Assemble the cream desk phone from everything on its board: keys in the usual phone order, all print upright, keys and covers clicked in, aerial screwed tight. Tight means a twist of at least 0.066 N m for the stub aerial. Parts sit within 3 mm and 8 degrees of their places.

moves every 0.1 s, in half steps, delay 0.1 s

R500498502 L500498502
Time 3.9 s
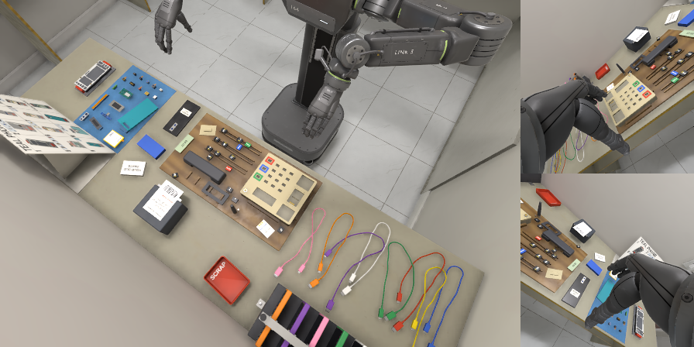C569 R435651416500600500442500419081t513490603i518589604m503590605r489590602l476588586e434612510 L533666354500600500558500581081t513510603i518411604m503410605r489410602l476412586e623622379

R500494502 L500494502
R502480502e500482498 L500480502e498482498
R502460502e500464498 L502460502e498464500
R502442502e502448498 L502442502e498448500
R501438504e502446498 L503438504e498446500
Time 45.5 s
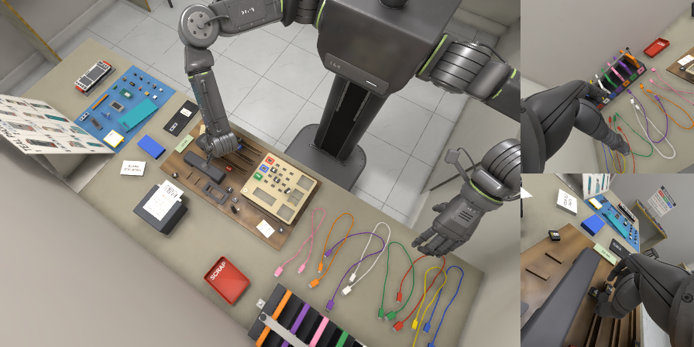C569 R447715352500600499425500566014t514521590i514558591m506537562r492534556l482532550e458622394 L586650275500600500559500581081t513510603i518411604m503410605r489410602l476412586e670626314

R500516502
R500534502502502500500
R500544502
R500540502
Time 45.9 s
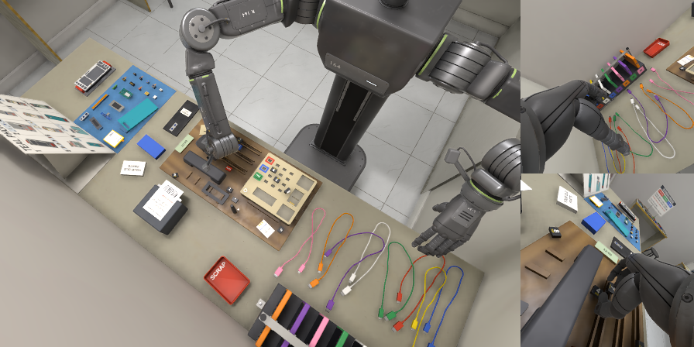C569 R447718353500600500425500566014t514521590i514558591m506537562r492534556l482532550e458624393 L586650275500600500559500581081t513510603i518411604m503410605r489410602l476412586e670626314

R500528502
R500518502t500502500i500497500
R500510502t501505500i501495500
hold
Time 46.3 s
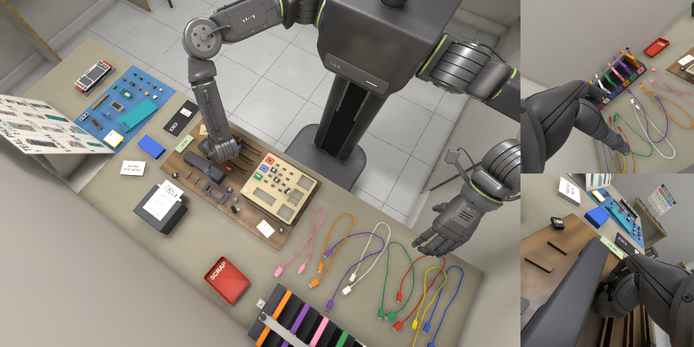C569 R447723352500600501425499567012t514522590i514557592m506537562r492534556l482532550e459628391 L586650275500600500559500581081t513510603i518411604m503410605r489410602l476412586e670626314

Rt500503500i500495500
Rt500502500i500495500
Ri501495500
Rt500498500i500499500
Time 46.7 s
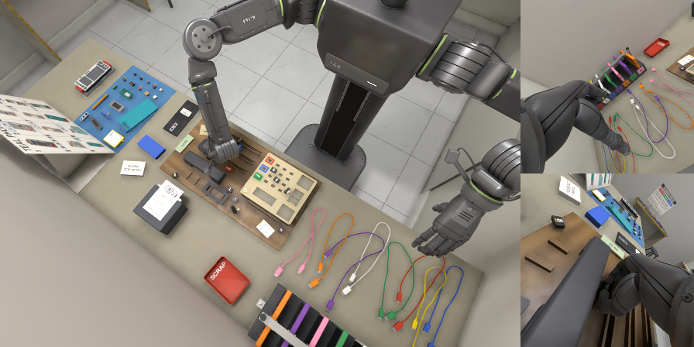C569 R447724352500600500425500567006t515526591i515551592m506537562r492534556l482532550e459629391 L586650275500600500559500581081t513510603i518411604m503410605r489410602l476412586e670626314

Rt500501498i500498498m500500499r500500499l500501499
Rt500503498i500497498m500500497r500500497l501500498
R500492502t500504498i501496498l501500498
R500484502m500500497l501500498
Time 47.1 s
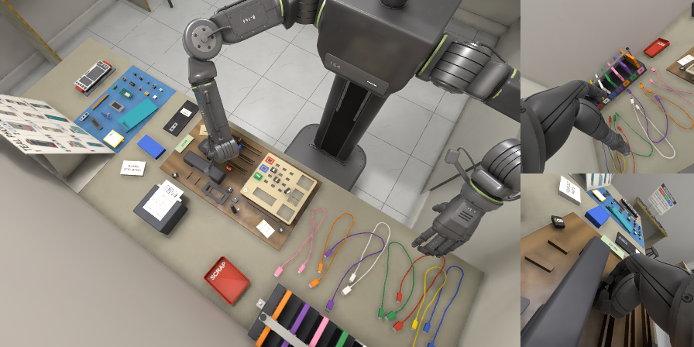C569 R447724352500600500425500567006t515525590i515550591m506537560r492534554l482533549e459629391 L586650275500600500559500581081t513510603i518411604m503410605r489410602l476412586e670626313

R502468502498494500500m500500497r500500498l500500498
R510454498500484500500r500500498l500500498e498464509
R538438486500460500500t500503499m500500497r500500498l500500498e503446504
R570432471500436500500e509436496
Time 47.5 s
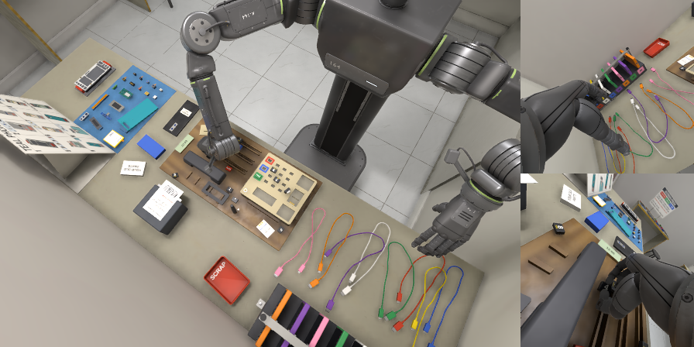C569 R448718352500600500422500562005t515526590i515550591m506537557r492533551l482533546e458626392 L586650275500600500559500581081t513510603i518411604m503410605r489410602l476412586e670626314

R605440456500416500500m500500498r500501498l500501499e520444478
R632456444500404500500e529458461
R646474437500398500500e541470443
R652486436500394500500e548480435
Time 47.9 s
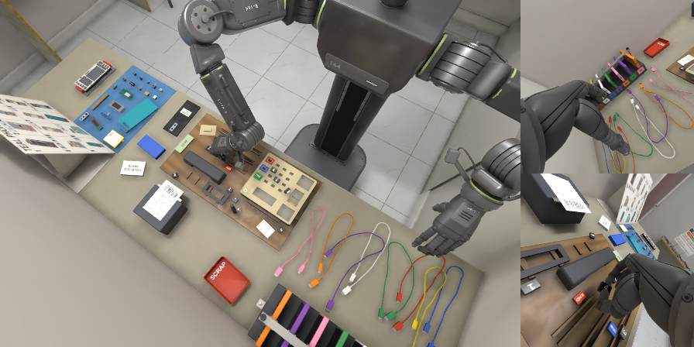C569 R465709344499600500402499520005t515526590i515550591m506537555r492534549l482534545e461616390 L586650275500600500559500581081t513510603i518411604m503410605r489410602l476412586e670626313

R654494436500394498500r500501499l500501499e553486432
R654498436500394498500e552492436
R650500437500396498500e557496437
R643502442500402498500e545510450
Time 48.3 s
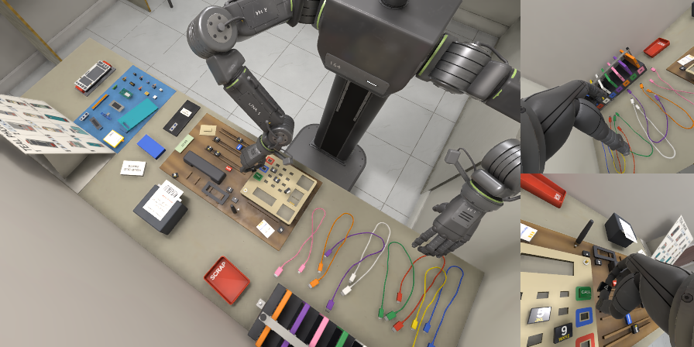C569 R487708334499600500406499467005t515526590i515550591m506537555r492535549l482534544e469613379 L586650275500600500559500581081t513510603i518411604m503410605r489410602l476412586e670626313

R623506450500416498500e520532469
R596512462500434498500e505550483
R558518476500454498500e496548493
R532522487498472498500e495538497
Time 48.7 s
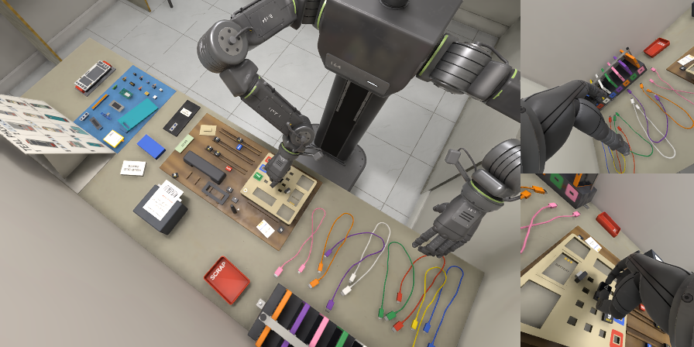C569 R508709324499600500433500426005t515526590i515550591m506537555r492535549l482535544e474616372 L586650275500600500559500581081t513510603i518411604m503410605r489410602l476412586e670626313

hold
hold
R500502500
hold
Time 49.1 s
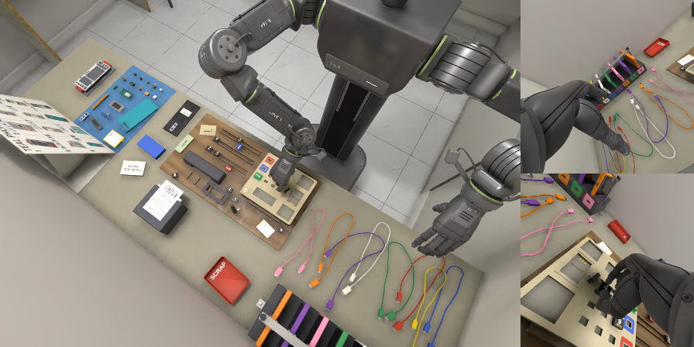C569 R513712322500600500443500418005t515526590i515550591m506537555r492535549l482535544e474621371 L586650275500600500559500581081t513510603i518411604m503410605r489410602l476412586e670626313

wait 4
R499498504
hold
hold
hold
R498508502502500498500
R498516502503500495500
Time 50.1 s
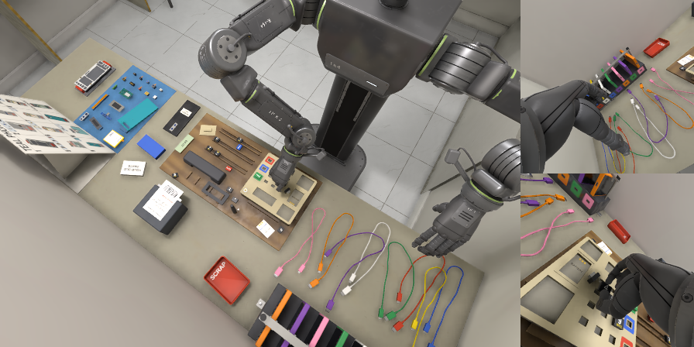C569 R512712323500600499443499418005t515526590i515550591m506537555r492535549l482535544e474621371 L586650275500600500559500581081t513510603i518411604m503410605r489410602l476412586e670626313

R500520502
R500516502
R500512502
Rt501503499i500497499
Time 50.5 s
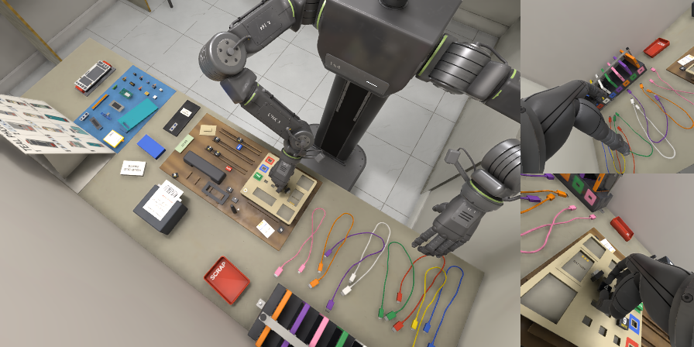C569 R513715322502600501443502418005t515526590i515550591m506537555r492535549l482535544e474623371 L586650275500600500559500581081t513510603i518411604m503410605r489410602l476412586e670626313

Rt500501500i500499500
Rt500499500i500501500
R498500502i500502500
Rt500498500i500503500
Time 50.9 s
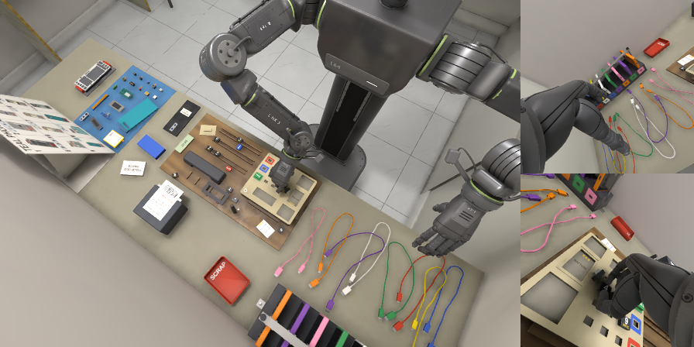C569 R513715322502600501443502418006t515525590i515550591m506537555r492535549l482535544e474624371 L586650275500600500559500581081t513510603i518411604m503410605r489410602l476412586e670626313

Rt500497500i500505500m500500502r500500502l500500501
Rt500498500i499504500m500500505r500499504l500500502
Ri499503500l500499503
Rm500500505r499500503l500500503
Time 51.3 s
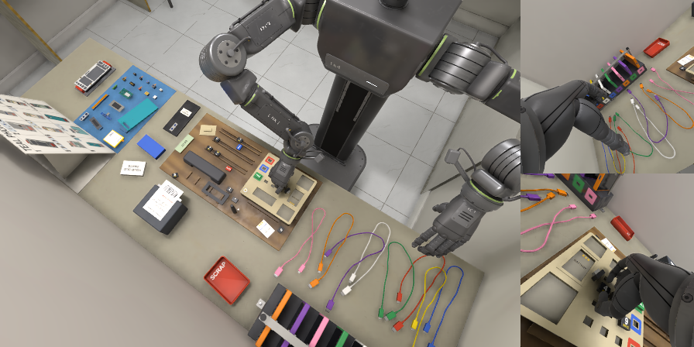C569 R512715322502600501443502418011t515522590i515555591m506537558r492534551l482534545e474624371 L586650275500600500559500581081t513510603i518411604m503410605r489410602l476412586e670626313

R500492502r500500502l501498503
R499486504t500498500i500503500r500500502
R491478506498506500500t499496500i499505500l500499502
R478476511498514500500r500500501
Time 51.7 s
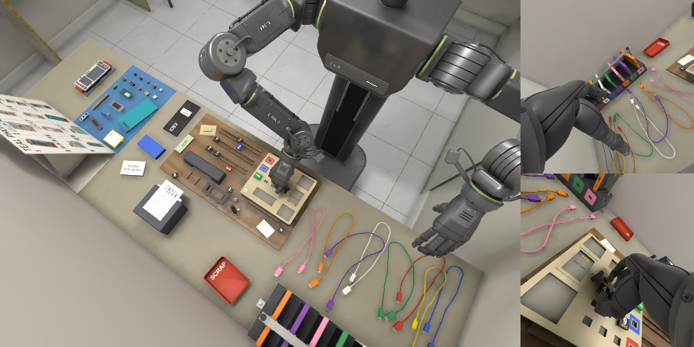C569 R512714323502600501443502418013t514521590i514557591m506537562r492534554l482532549e473623371 L586650275500600500559500581081t513510603i518411604m503410605r489410602l476412586e670626313

R455482519500536500500r500500501e487488515
R430490529500558500500e482498520
R406496538500582500500e482492520
R386498544500598502500e484488520
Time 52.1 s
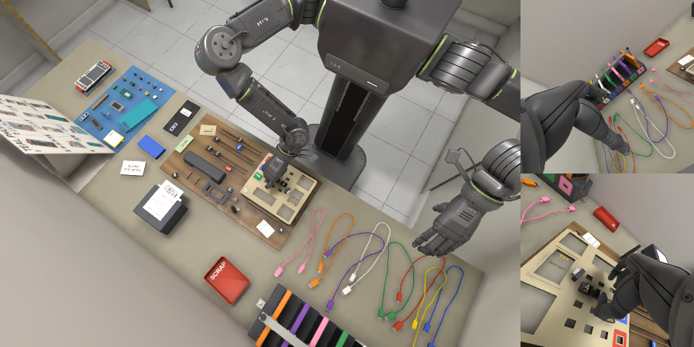C569 R504712326502600500426502433018t514518590i514561591m506537562r492534555l482533550e471622374 L586650275500600500559500581081t513510603i518411604m503410605r489410602l476412586e670626313

R377498548500606502500m499500501e489476517
R373498548502610502500e493478514
R375498548502610502500e496474511
R377500548503608504500e489486517
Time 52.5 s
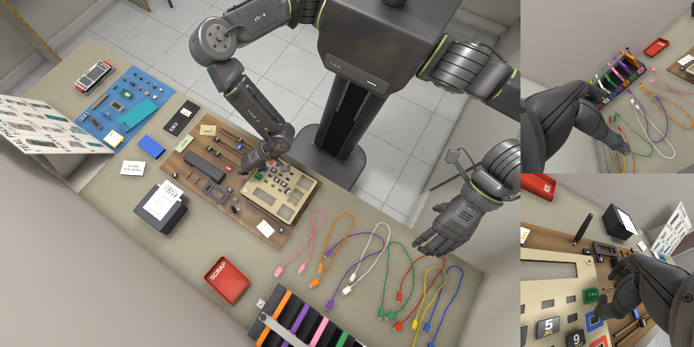C569 R487712332502600499402502478018t514518590i514561591m505537562r492534555l482533550e468619378 L586650275500600500559500581081t513510603i518411604m503410605r489410602l476412586e670626313

R394504542503594504500e497488507
R413510534500578502500e497498505
R442514524500556502500
R464518515500538502500
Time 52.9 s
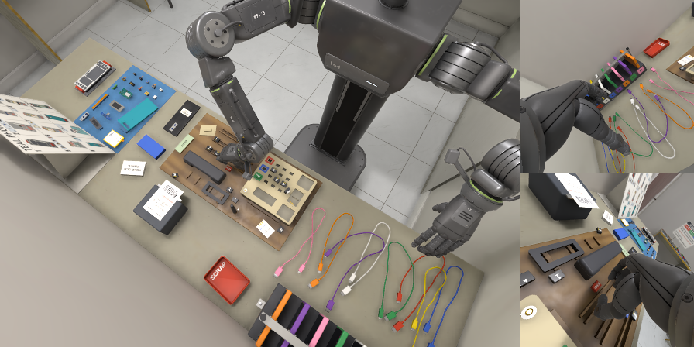C569 R468713340501600500407501537018t514518590i514561591m505537563r492534555l482533550e467616380 L586650275500600500559500581081t513510603i518411604m503410605r489410602l476412586e670626313

R484514509500522502500
hold
hold
R498500502
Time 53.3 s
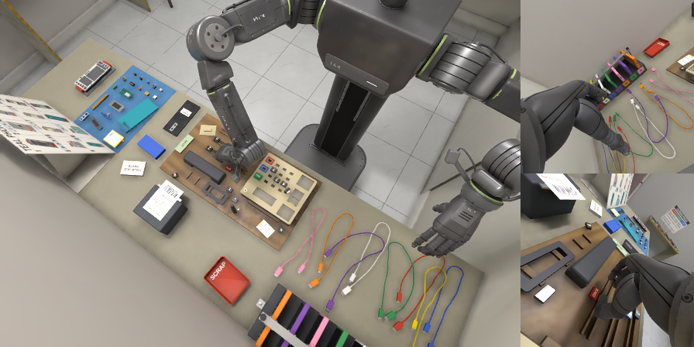C569 R465715341500600500413500549018t514518590i514561591m505537563r492534555l482533550e467619380 L586650275500600500559500581081t513510603i518411604m503410605r489410602l476412586e670626314

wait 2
R500518502
R501534504500502500500
R501542504
R500538502
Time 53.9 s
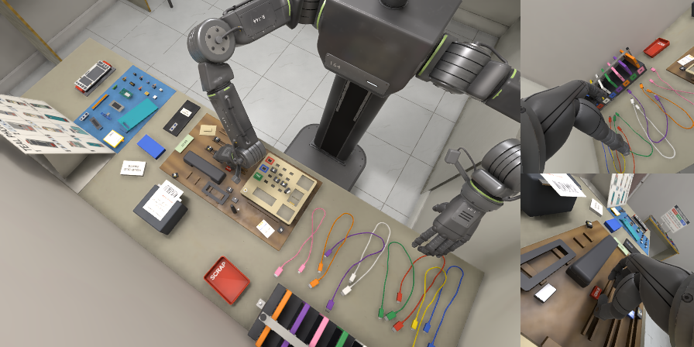C569 R465716341500600500413500549018t514518590i514561591m505537563r492534555l482533550e467621379 L586650275500600500559500581081t513510603i518411604m503410605r489410602l476412586e670626313

R500530502
R500520502t500503500i500497500
Rt501505500i501495500
hold
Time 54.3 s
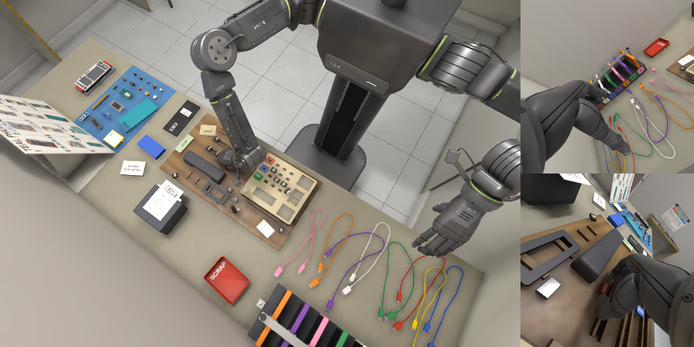C569 R465723341500600500413500550017t514519590i514560591m505537563r492534555l482533550e468625378 L586650275500600500559500581081t513510603i518411604m503410605r489410602l476412586e670626313

Ri501495500
Ri500495500
Rt500501500i500495500
R501500504t500502500i500497500
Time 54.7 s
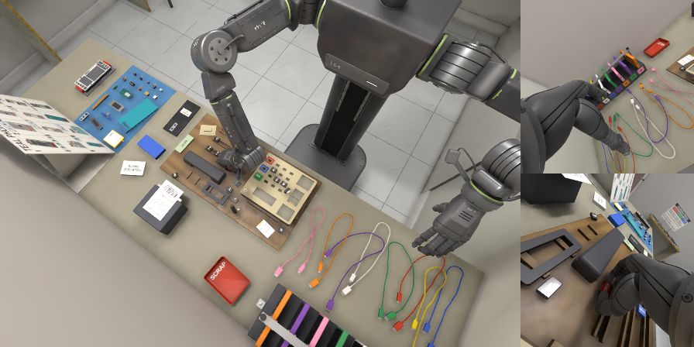C569 R465723341500600500413500550010t515523590i515554592m505537563r492534555l482533550e468625377 L586650275500600500559500581081t513510603i518411604m503410605r489410602l476412586e670626313

Rt500500499i500498499
Rt500503499i501496498m501500497r500500498l501501498
hold
Rt500504499i501495498r500500498
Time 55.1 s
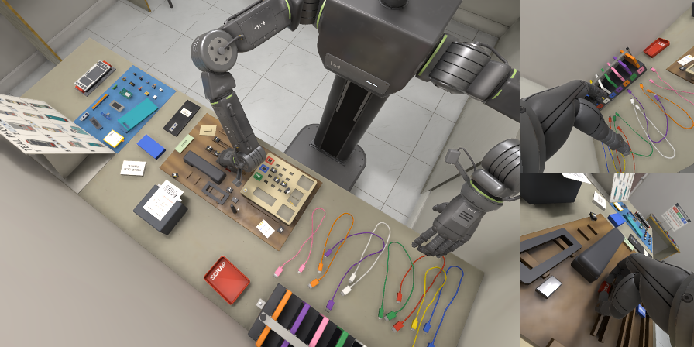C569 R465723341500600500413500550009t514523590i515553592m505537562r492534555l482533549e468625377 L586650275500600500559500581081t513510603i518411604m503410605r489410602l476412586e670626313

R498494502m500500497r500500498l500500498
R498488502r500500498
R498478502500496500500m500500497r500500498l500500498
R500470502500488500500e499474504
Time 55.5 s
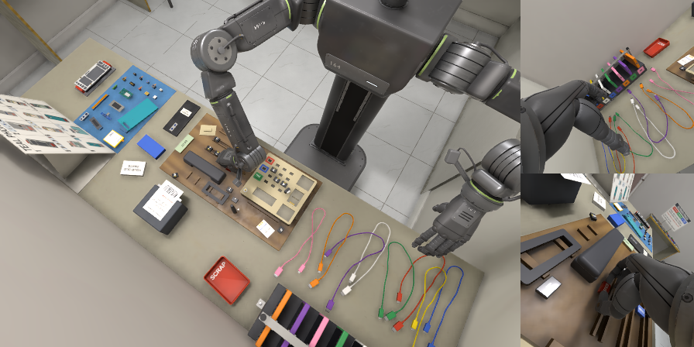C569 R465723341500600500413500550009t514523591i515553592m506537558r492534552l482534547e468625378 L586650275500600500559500581081t513510603i518411604m503410605r489410602l476412586e670626313

R505466503500468500500m500500498r500500498l500500498e498462509
R511466504500446500500e497454513
R520468506500424498500e487458527
R528468507500408498500m500501499r500501499l500501499e474470544
